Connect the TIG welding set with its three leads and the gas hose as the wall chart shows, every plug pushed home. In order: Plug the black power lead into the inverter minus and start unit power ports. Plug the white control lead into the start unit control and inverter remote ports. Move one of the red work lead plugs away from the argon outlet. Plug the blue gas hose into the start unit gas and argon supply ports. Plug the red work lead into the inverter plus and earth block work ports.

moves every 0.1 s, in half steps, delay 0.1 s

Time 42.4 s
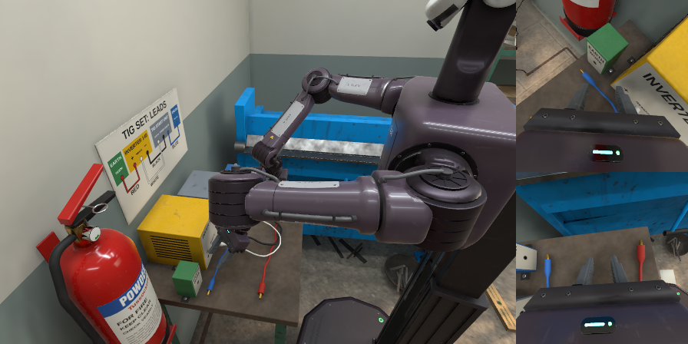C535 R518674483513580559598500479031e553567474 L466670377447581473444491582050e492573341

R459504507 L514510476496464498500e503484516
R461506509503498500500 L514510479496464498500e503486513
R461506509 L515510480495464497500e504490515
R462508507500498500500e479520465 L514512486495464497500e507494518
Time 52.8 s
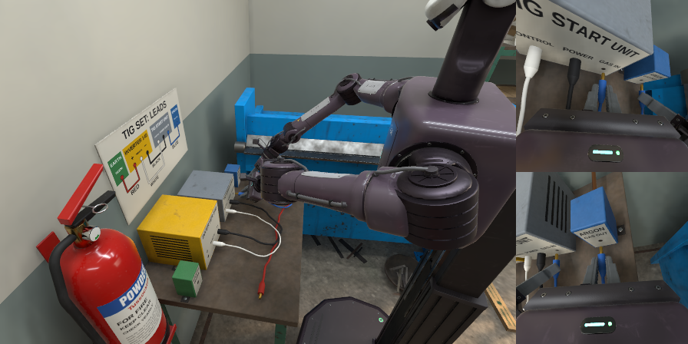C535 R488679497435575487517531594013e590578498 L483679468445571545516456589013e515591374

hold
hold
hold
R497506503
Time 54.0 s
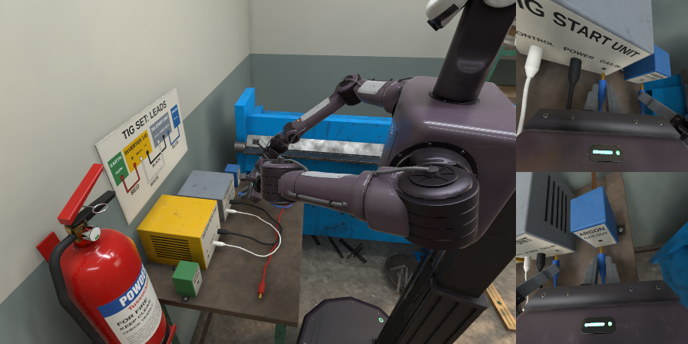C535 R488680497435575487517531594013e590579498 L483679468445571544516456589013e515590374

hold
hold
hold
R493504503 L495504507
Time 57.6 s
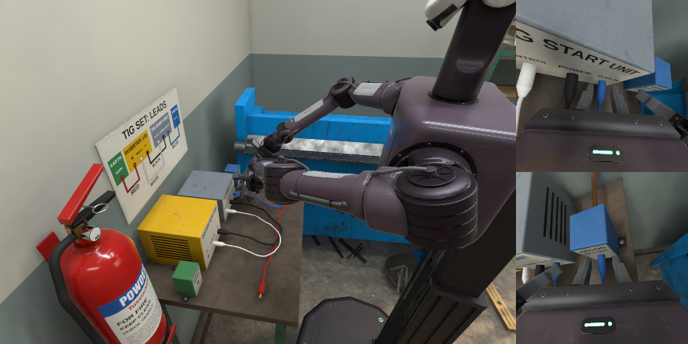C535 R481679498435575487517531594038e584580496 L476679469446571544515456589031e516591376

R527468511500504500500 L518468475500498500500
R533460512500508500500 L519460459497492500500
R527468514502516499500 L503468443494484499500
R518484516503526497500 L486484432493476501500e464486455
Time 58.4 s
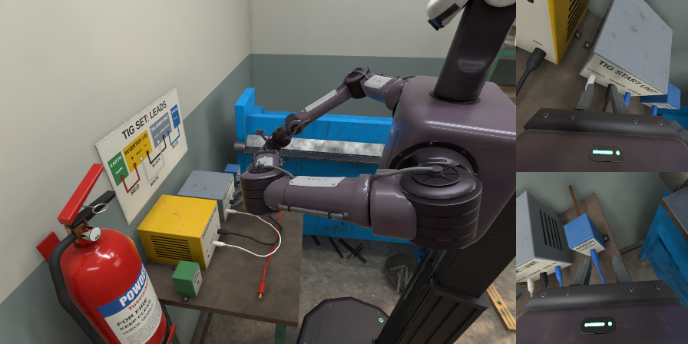C535 R491670503438577513548525584038e596573501 L475670441436575519486464592031e504588361

R529506510505538496500 L488508409487462497500
R532506508503536495500 L494508410487462497500e495524471
R532508505503534495500e482496497 L500508418490466498500e492504481
R530508502503532495500 L507510430492470496500e485456507
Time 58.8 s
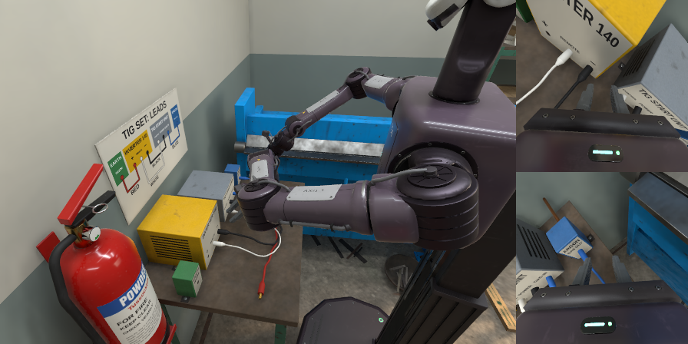C535 R498670504447578532570520568038e597573501 L474670421436577497461471588031e504592358

R536510499503532495500 L509510428491468495500e484412528
R543512496502534493500 L510508417488464494500e489408527
R551512493502536490500 L516508412488460492500e493426516
R551512487502538490500 L522510413488460492500e494448505
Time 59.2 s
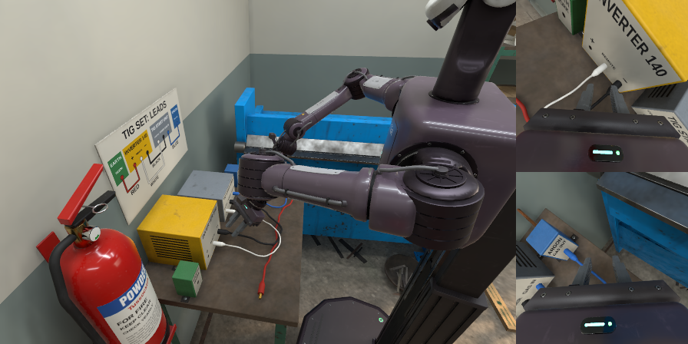C535 R506671503458580544584516551038e596574501 L476672406441578480443477579031e503579365

R553512480502538493500 L527510416491460492500e492462496
R556514477501538492500 L532512422492462491500e488472489
R558516473500538490500 L537512429492462491500e487478484
R560516469501538492500 L542512435492462491500e486482480
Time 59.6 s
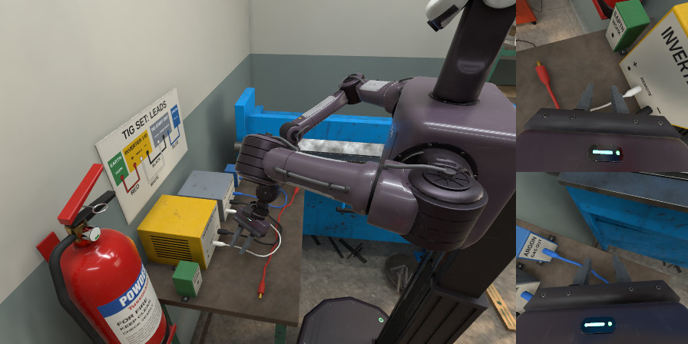C535 R518673498477581555596510525038e591578499 L483673388454580460422485560031e503570367

R562518462499538493500e432516470 L546514439494462489500e483490475
R562518455498538491500e406482463 L549514443494462489500e481490474
R560516454497538490500e388452454 L548512448494464489500e487486477
R562514455498538491500e393448448 L549512455496466488500e488482482
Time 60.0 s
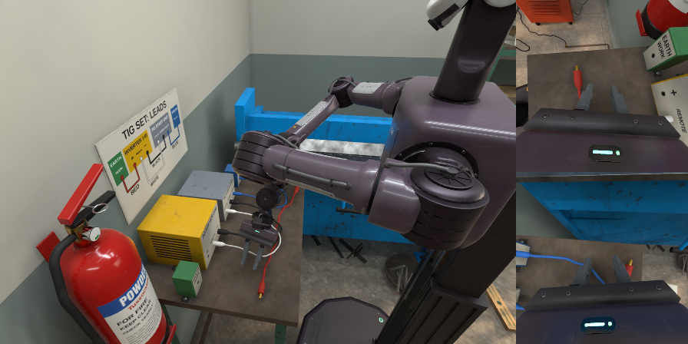C535 R532675488497582557600505498038e580579494 L493675374473580447407494536031e502568365

R554510464500534490500e417466451 L542510466498470491500e488480482
R538508474499524493500e443484461 L531508478498478494500e489488480
R523508484499514496500e462494472 L518504491499488496500e488492476
Re475498482 L507504499e486494480
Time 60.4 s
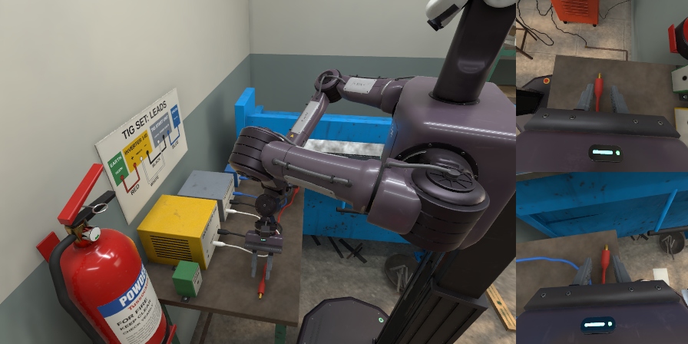C535 R542677480513582556597501477038e565571487 L502677366489581442401500517031e501565364

R501506502499502498500
hold
hold
hold
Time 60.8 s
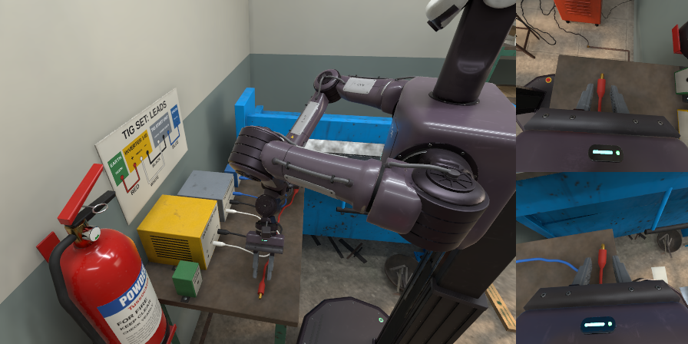C535 R542677480514582556597500476038e565571486 L502677366490581442401500517031e501565364

hold
hold
L497504503
hold
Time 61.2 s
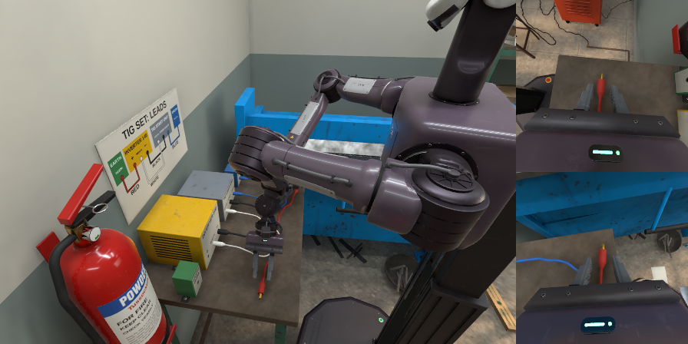C535 R542677480514582556597500476038e565571486 L502677366490581442401500517031e501565364

hold
hold
R499510506500504500500 L498510501
R500518510500510500500e475502479 L499518498
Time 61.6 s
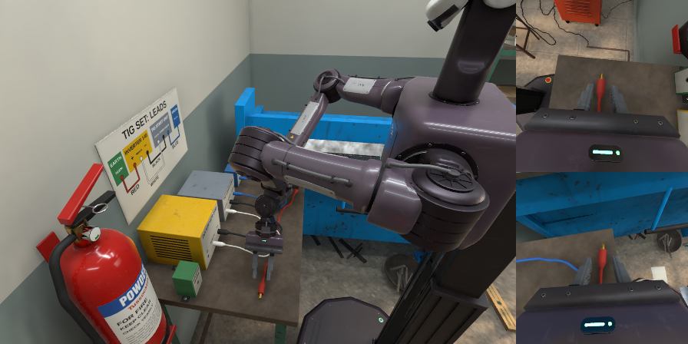C535 R542677480514582556597500475038e565571486 L502677366490581442401500517031e501565364

R501528514499516498500e471498477 L499526496
R501534520498518501500e478510479 L497534493
R502536519498512501500e482516481 L497536493
R504534515500506500500e483516483 L498532494
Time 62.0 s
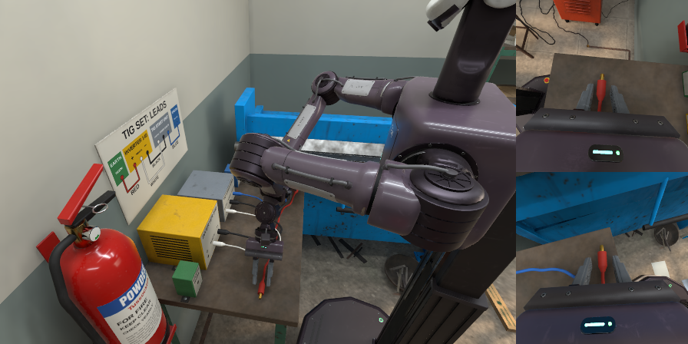C535 R543683483520582554593500464038e563573484 L502683364490581442401500517031e501569364

R500524510e486514486 L499524496
R501516507 L497514497
L497508500
hold
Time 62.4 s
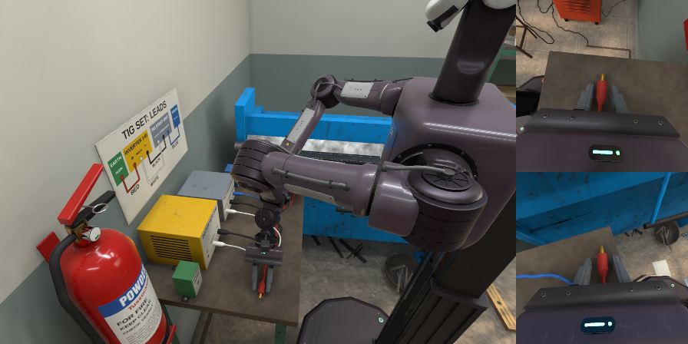C535 R543687484521582554593500463038e562575484 L501687363490581442401500517031e501572364

R500504503
hold
hold
hold
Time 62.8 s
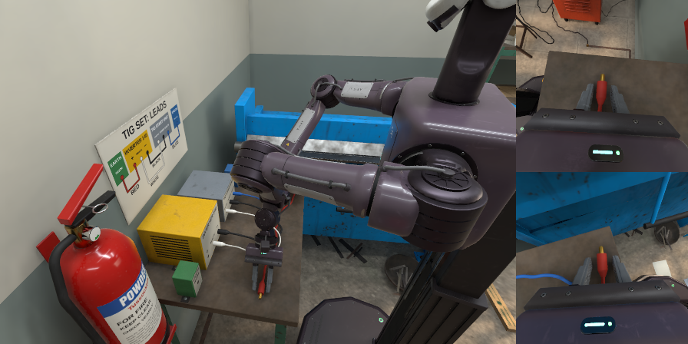C535 R543687484521582554593500463038e562575484 L501687363490581442401500517031e501572364

R500504503499500498462 L500502503499500498469
hold
hold
hold
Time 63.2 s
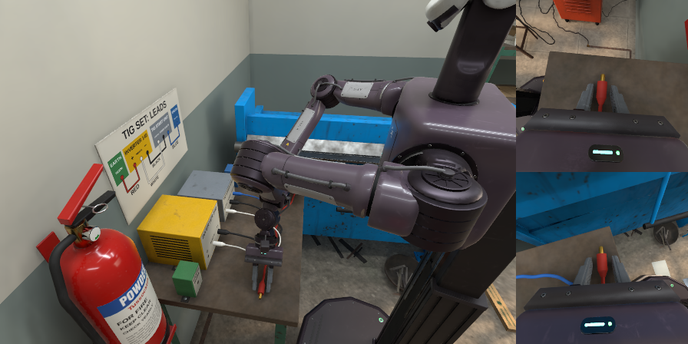C535 R543687484522582553593500463029e562575484 L501687363490581442401501517031e501572364

hold
hold
hold
hold
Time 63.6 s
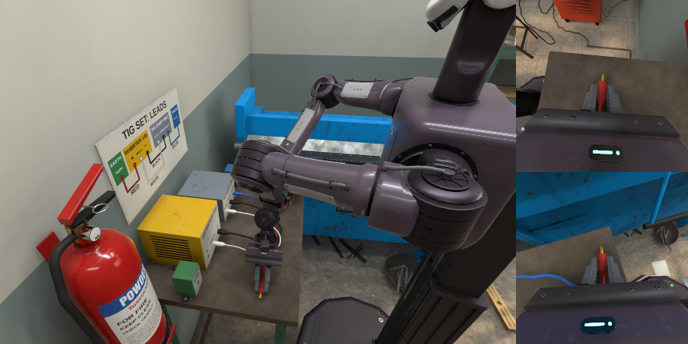C535 R543687484522582553593500463017e562575484 L501687363490581442401501517017e501572364

R497498503500498500500 L497496503498502501500
R495486504500492500500 L495484504500506503500
R487472500500484503500 L489472499501514502500
R473462496501476504500 L477460490501522504500
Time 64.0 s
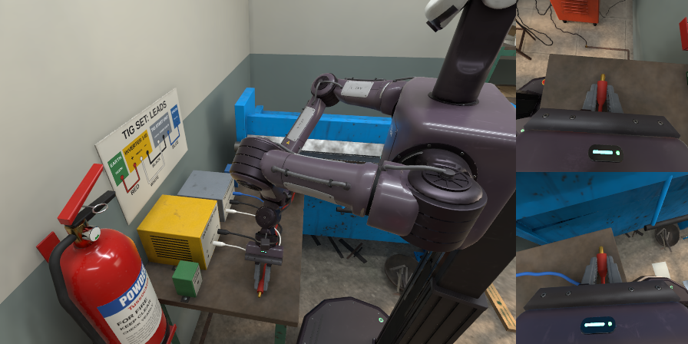C535 R542684484519582554594500467017e563574484 L501684363487581442402499521017e501571364

R458460490502468506500 L463460483502528509500
R446466484502464509500 L455468480503532510500
R440472477500464510500 L452472479503532510500e485448466
R438474471500464510500 L453472487504532512500e490452472
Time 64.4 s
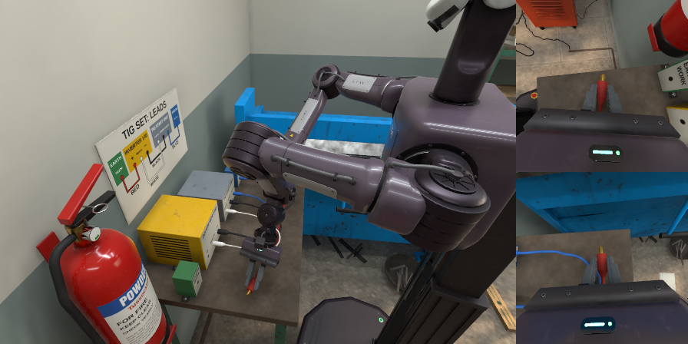C535 R533675481500582558599506491017e563567485 L493676358470580449409493541017e499561360

R440474467500462510500 L457474491506532511500e487456462
R440474461499462511500 L461474493506534511500e481464448
R441476455496462511500 L465474498508534509500e479472440
R441476450496462511500 L468474502508534509500e479472432
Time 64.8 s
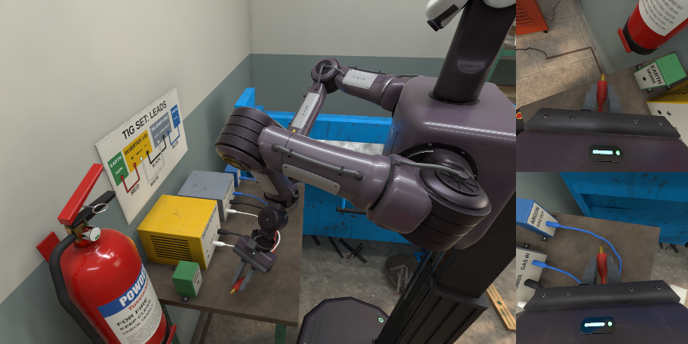C535 R520669472478581554597514519017e561562483 L484669356452579462423483562017e497552355

R445478442495464509500e487498487 L474476506509532508500e479480427
R448478436495464509500e492508493 L478478508509532508500e480482418
R452480434495462509500e495514497 L483480511509534508500e483484416
R453480430495462509500e490506490 L489480514511534507500e486488403
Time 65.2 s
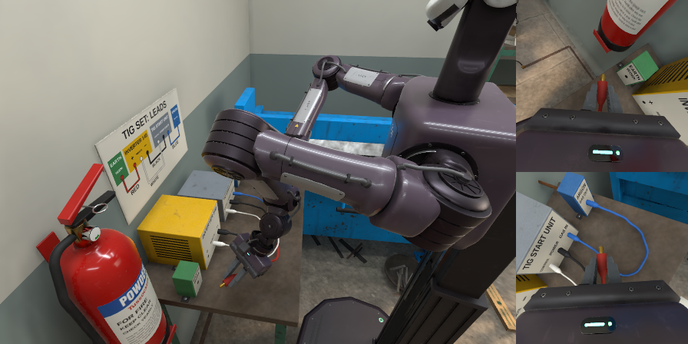C535 R508663458458580543587521545017e562560484 L478664356440578481442474578017e494548344

R458482426492462509500e481494482 L495480517512534506500e488490384
R463482422492462509500 L502482519512534506500e496494364
R470484424493466508500 L508484519511532504500e506504348
R479488432494470505500 L512486521510526502500e520514340
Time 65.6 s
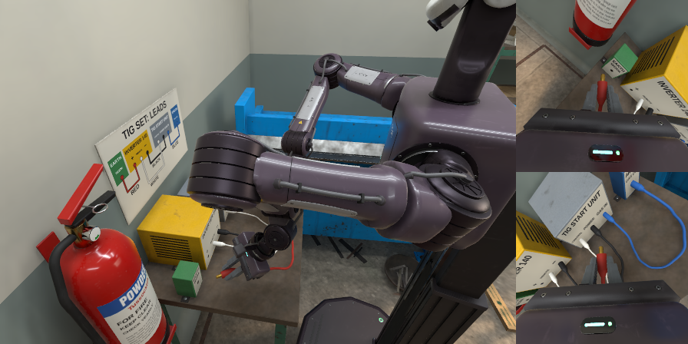C535 R499658440443578525569529566017e562558484 L478659359435576505465465587017e492547325

R482492440494472505500 L513488523510524502500e538528330
R485492443494474505500 L516490523510524502500e558540324
R489492442493476503500 L518488522508522501500e575546339
R492492439493474503500 L516486520508522501500e582538366
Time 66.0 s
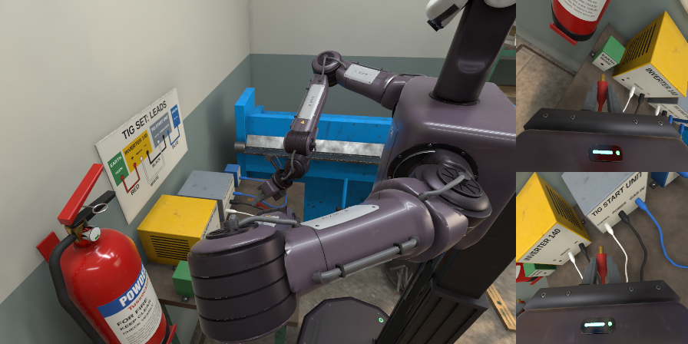C535 R496655425437577510553534578017e560556482 L480656361436574521482459589017e498556293

R494492433491470505500 L521486519510526500500e589532381
R497490420491466505500 L526484520511530501500e597530394
R501492412490464503500 L529486520513532500500
R501496412490466503500e463504461 L528490516513532500500
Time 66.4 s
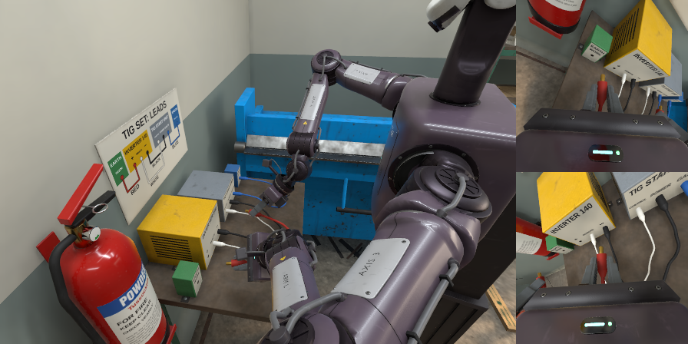C535 R495652408434575490533540586017e558554480 L485653363441571538500452588017e512563272

R489514426491472502500e457512453 L512510511510526500500
R467538447493482501500e452530447 L486536509507518499500e540516476
R447562466496490501500 L457562507503510497500e507522497
R431578479e459576443 L436578503e489526512
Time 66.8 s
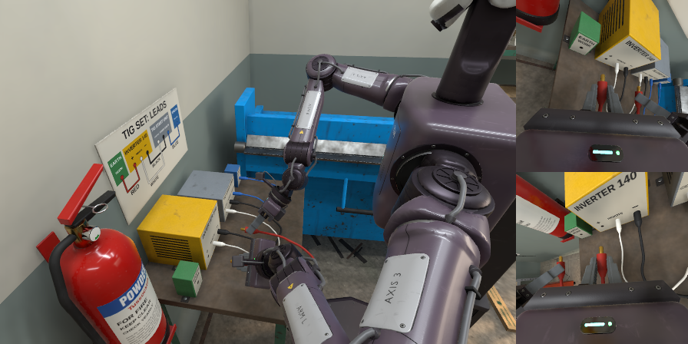C535 R491656392437573474517545588017e553557474 L486656364449568553514446583017e521567265

R426584485e463586442 L429582501e482534519
R427582487e466578432 L432582499500500500500e482536522
R436570488e475574438 L439570501e488538520
R448552493e487568449 L448554503
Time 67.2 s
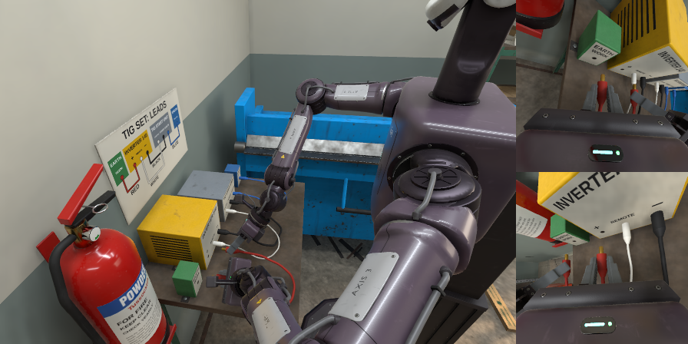C535 R473675387437573473515545588017e546576462 L469675364450568554515446583017e513577273

R463534502e491544461 L465534505
R478520508 L478516508
R491510508 L489508506
R497504505
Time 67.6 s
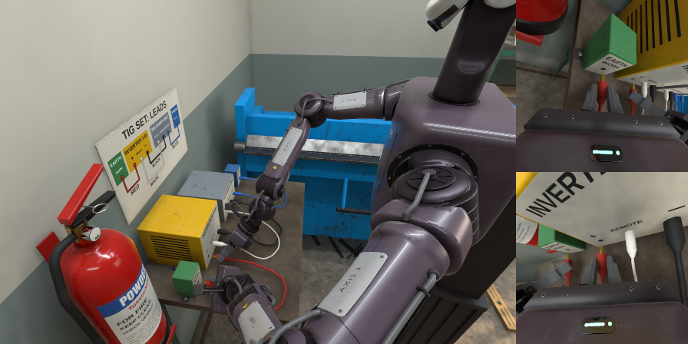C535 R468680387437573473516546588017e546582459 L463680364450568553515446583017e511579276

hold
hold
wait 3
L501502504
hold
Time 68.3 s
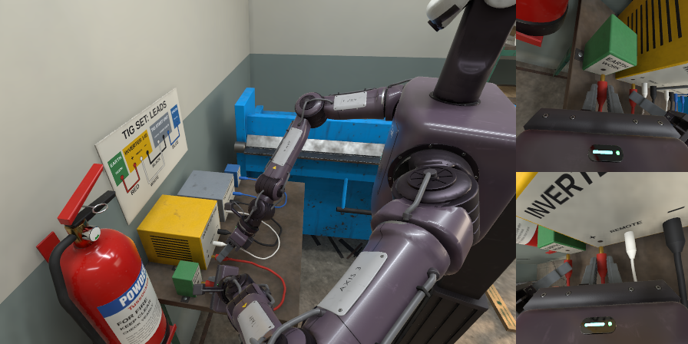C535 R468680387437573474516546588017e546582459 L463680364450568553515446583017e510579276

hold
hold
hold
hold
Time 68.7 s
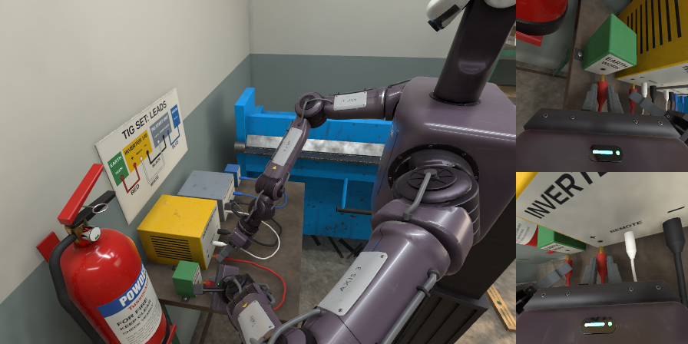C535 R468680387437573474516545588017e546582459 L464680364450568553515446583017e510579276

hold
hold
hold
R495502504500498500500 L494502502
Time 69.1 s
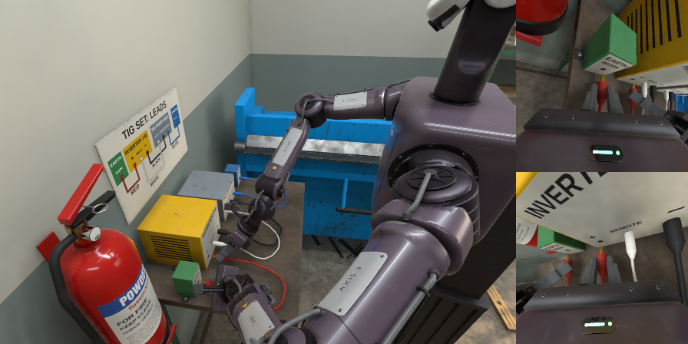C535 R468680387437573474516545588017e546582459 L464680364450568553515446583017e510579276

R489502506 L488500502
R487502506 L487500503
R488504504 L487502506500498500500
R488504504 L485502507
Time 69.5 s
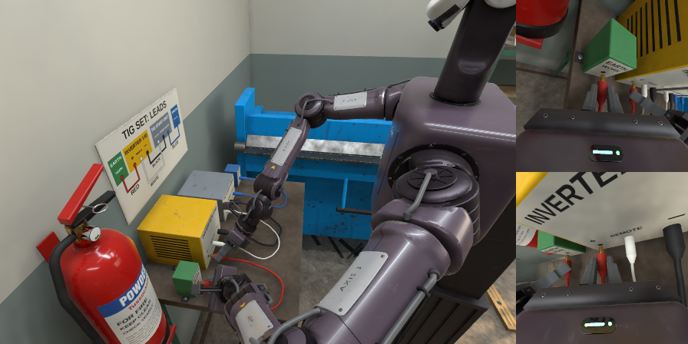C535 R466680387437573473515545588017e545582458 L462680364450568553515446583017e510579276

R485502504 L485502504
R484502505 L484502505
R479500509 L478502505
R473500509 L472500507500498503500
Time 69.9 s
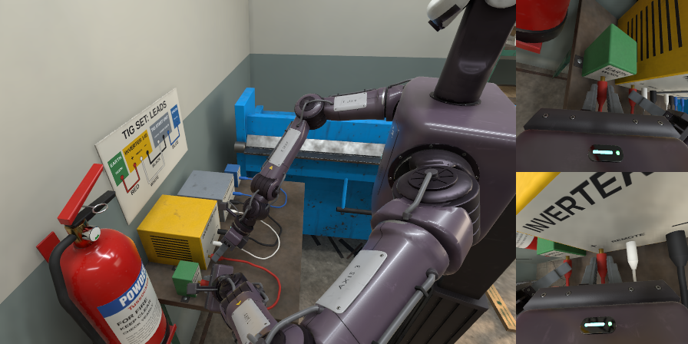C535 R463680388437573473515545588017e545583457 L459680365450568553514446583017e509580278

R470500511 L469500507
R470500511 L468500508
R468500511 L465500508
hold
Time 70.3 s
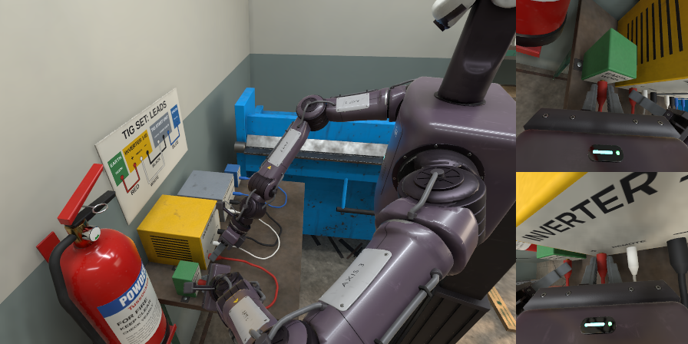C535 R461680388438574472515545588017e545583455 L458680365450568553515446583017e508580279

hold
R481500508 L479500506
R485500507 L485500504
R489502506 L490502503
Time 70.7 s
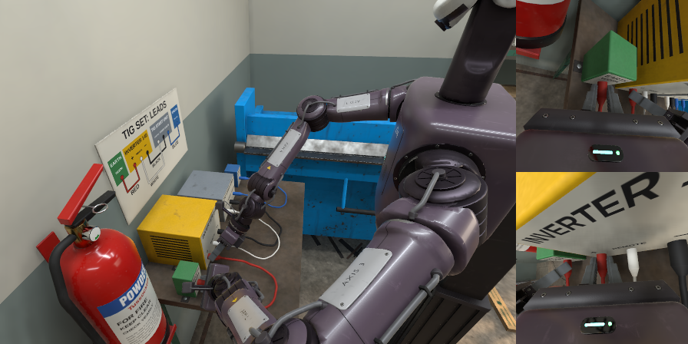C535 R461680388438574473515545588017e544584455 L457680365450568553515446583017e508580279

R494502505 L493502503501498502500
R497502505 L495502504
R497502505 L497502503
hold
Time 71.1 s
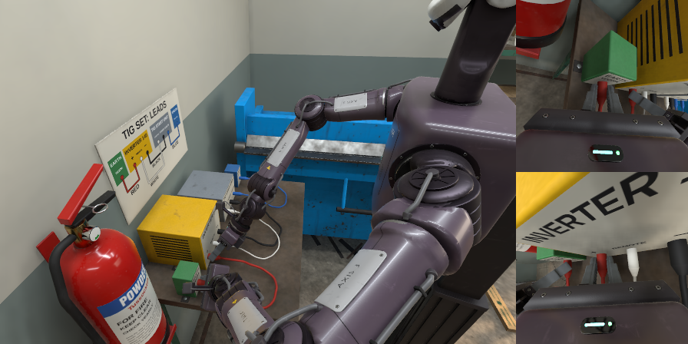C535 R461680388438573473515545588017e544583456 L457680365450568554515446583017e509580278

R497502505
R497502505500500500500
hold
hold
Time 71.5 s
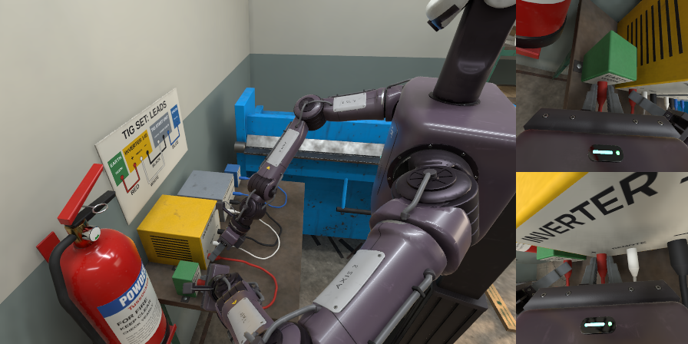C535 R461680388438573473515545588017e544583457 L457680365449568554515446583017e509580278

R498502504500500500514 L498502504500500500514
hold
R498502504
hold
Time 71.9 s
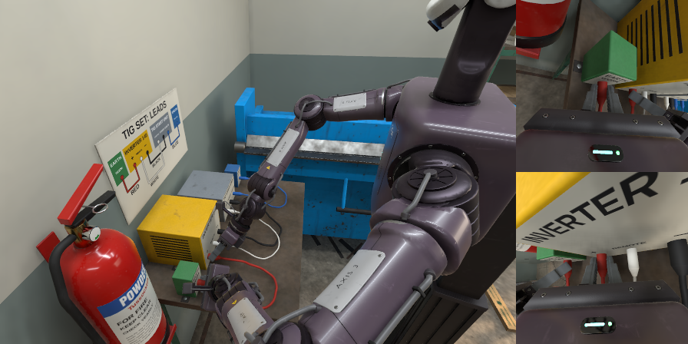C535 R461680388438573473515545588017e545583457 L457680365450568554515446583017e509580278

hold
hold
R503504503 L500504500
R508496507 L505496496
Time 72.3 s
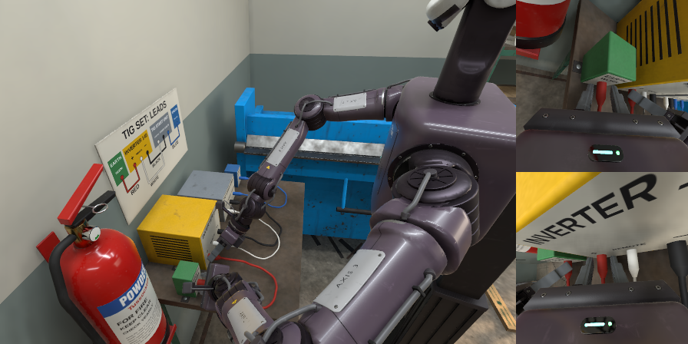C535 R461680388437573473515545588031e545583456 L457680365449567554515445583031e509580278

R516484510 L511484488
R529468517 L521466475
R540454521 L531452465
R553444524e509452534 L541442462
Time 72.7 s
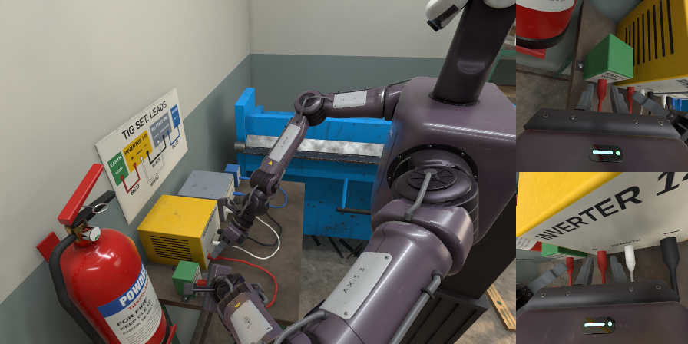C535 R464676390438573473515545588031e546580461 L460675362449568554515446583031e512577273

R561440525e512452531 L548438461
R563440527e518456532 L553440460
R560444523e518460529 L549444465
R545460518e509470514 L538460474
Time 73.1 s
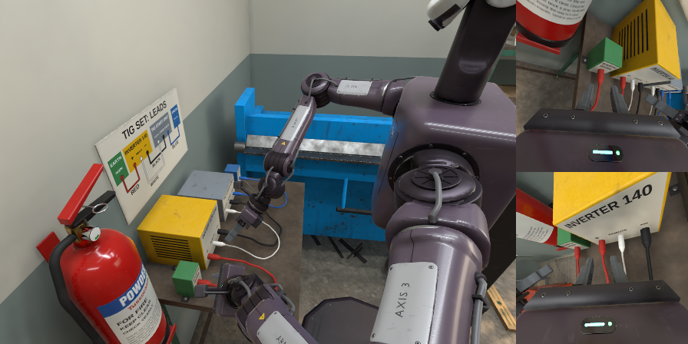C535 R477662394437573473515545588031e552568473 L470661352449567554515446583031e527569260

R528478513 L524476485
R512494508 L507492497
L498500501
hold
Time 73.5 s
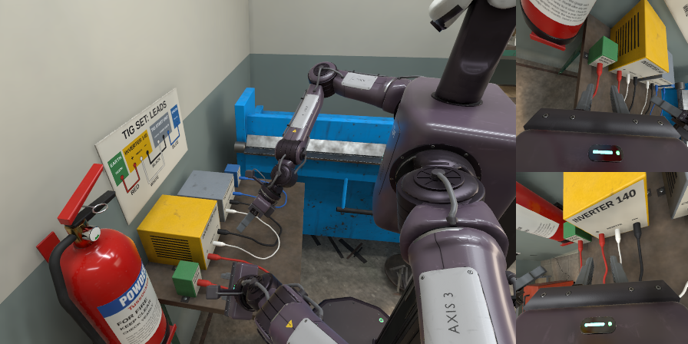C535 R485655397437573473515545588031e556564478 L477655348449568554515446583031e538566255

hold
hold
R501502504
R501502504
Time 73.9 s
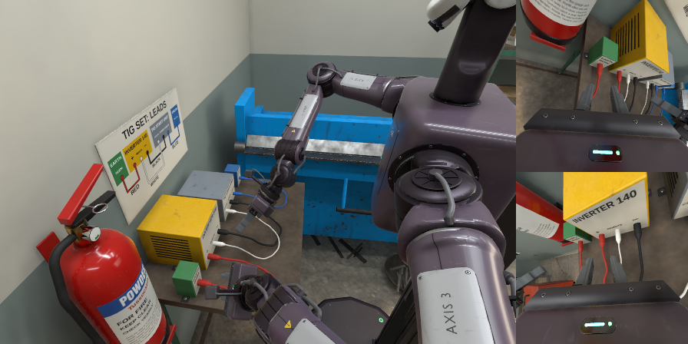C535 R485655397437573473515545588031e556564479 L476655347449568554515445583031e538566255

R501502504
L499502506
R499504506
hold
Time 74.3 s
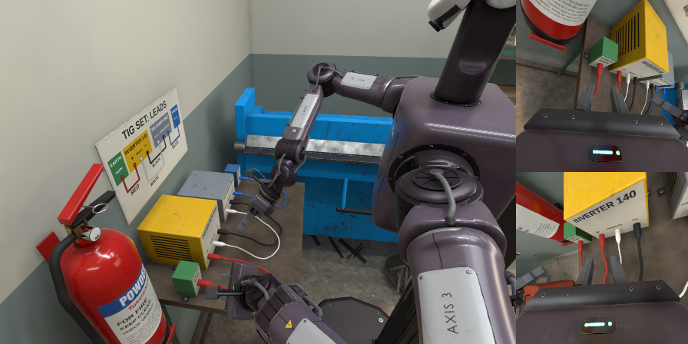C535 R485655397437573473515545588031e556563479 L477655348449568554515445583031e538566255

hold
hold
hold
hold
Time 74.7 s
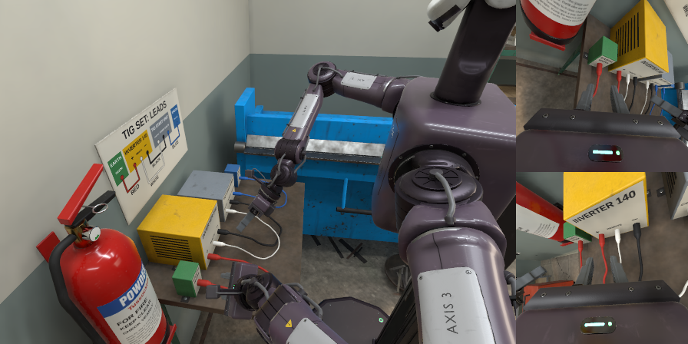C535 R485655397437573473515545588031e556563479 L477655348449568554515445583031e538566255

hold
hold
hold
hold
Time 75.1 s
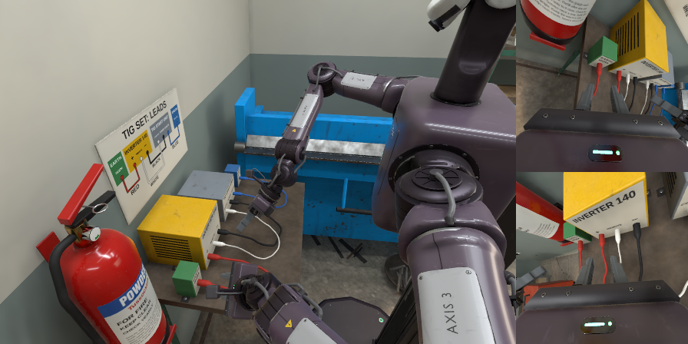C535 R485655397437573473515545588031e556563479 L477655348449568554515445583031e538566255

hold
hold
hold
hold
hold
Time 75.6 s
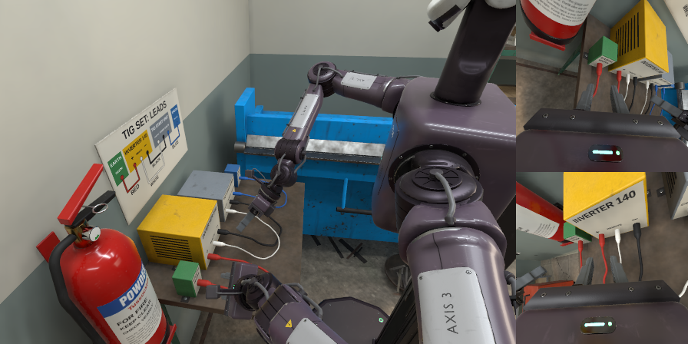C535 R485655397437573473515545588031e556563479 L477655348449568554515445583031e538566255

done
